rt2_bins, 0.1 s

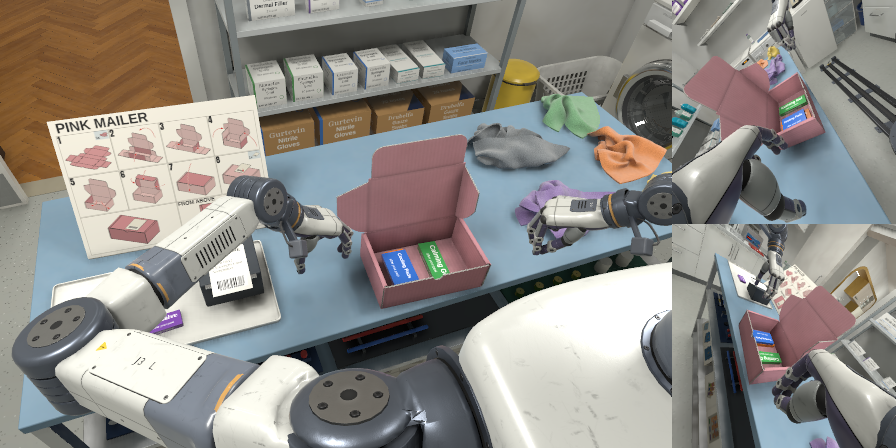R 446 -246 141, 10 14 -98, 60 78 17, 0, tips 15 41 124, 24 50 125, 6 50 125, -10 41 60, -22 40 55. L 516 165 128, 0 0 -100, -29 96 0, 75, tips 15 -2 125, 24 -91 126, 7 -91 125, -10 -40 66, -22 -39 60. Base. Camera -34 267 833, 66 -15 -74, -21 -98 1

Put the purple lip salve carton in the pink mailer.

0 128 128 128 128 128 128 255 128 128 128 128 128 128 128 128 128 128 128 128 128 128 128 127 151 128 127 127 155 57 128 128 128 128 128 128 128 128 128 128 128 128 128 128 128 128 128 128
